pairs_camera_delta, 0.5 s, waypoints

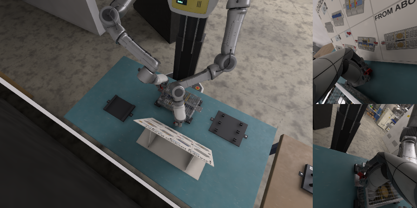R 32 -119 1102, 3 49 87, 86 -45 22, 8, tips 16 37 134, 27 61 136, 7 60 135, -11 46 60. L 133 119 1060, 3 49 87, -20 -85 49, 8, tips 16 -36 134, 25 -60 136, 7 -59 135, -11 -47 60. Base. Camera 1843, -3 -49 -87

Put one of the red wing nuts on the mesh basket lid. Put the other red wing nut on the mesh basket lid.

R: position x=+0 y=+7 z=+10 rotation rx=-0.1 ry=+0.0 rz=+0.0 grip=-8 thumb thumb_x=+1 thumb_y=+19 thumb_z=-7 index index_x=-3 index_y=-11 index_z=-4 middle middle_x=-1 middle_y=-8 middle_z=-3 ring ring_x=+0 ring_y=+0 ring_z=+0 | L: position x=+0 y=+1 z=+1 rotation rx=+0.1 ry=+0.1 rz=+0.0 grip=-8 thumb thumb_x=+0 thumb_y=-21 thumb_z=-7 index index_x=-3 index_y=+14 index_z=-6 middle middle_x=-1 middle_y=+5 middle_z=-2 ring ring_x=+0 ring_y=+0 ring_z=+0 | base forward=+0 left=+0 turn_left=+0.0
